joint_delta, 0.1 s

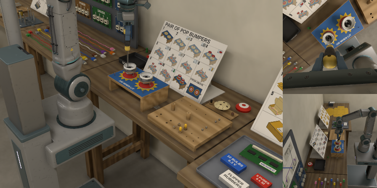R joints -3 -6 6 113 3 73 42, 395 69 265, -1 3 -100, -55 -84 -2, 31. Torso joints 510. Base. Camera -474 -1010 821, 56 63 -53, 75 -66 1

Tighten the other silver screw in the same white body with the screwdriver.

R495501496499499502434491 B500500500
